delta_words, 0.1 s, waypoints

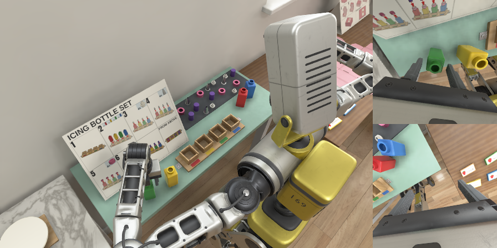R 472 770 855, 0 100 0, 91 0 42, 110. L -139 852 390, -1 100 0, 97 0 23, 60. Base. Camera 947, 0 79 61, 100 0 0

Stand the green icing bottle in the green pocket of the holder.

R right 1 L down 24 tipaway 0 B500500500
